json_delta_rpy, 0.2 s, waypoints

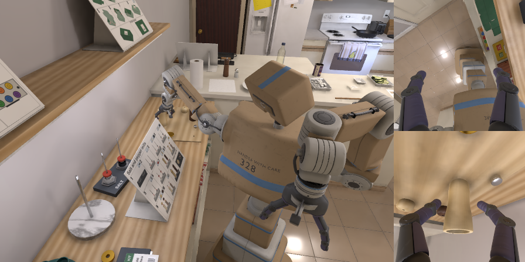R -225 -788 89, -26 -45 -85, 86 -50 0, 70, tips 0 -43 146, 0 43 147. L 377 157 374, 0 0 -100, 0 -100 0, 126, tips 0 75 146, 0 -74 147. Base. Camera 800 150 902, -69 -46 -56, -55 83 1

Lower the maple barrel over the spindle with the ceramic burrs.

{"right": {"position": {"x": -13.5, "y": -24.0, "z": -15.9}, "rotation": {"roll": -0.2, "pitch": 0.2, "yaw": 0.0}, "grip": 0.56, "thumb": {"thumb_x": 0.0, "thumb_y": -0.1, "thumb_z": 0.0}, "index": {"index_x": 0.0, "index_y": 0.3, "index_z": 0.0}}, "left": {"position": {"x": 0.4, "y": 0.6, "z": -0.1}, "rotation": {"roll": -0.1, "pitch": -0.1, "yaw": 0.0}}, "base": {"forward": 0.4, "left": 0.2, "turn_left": 0.0}}
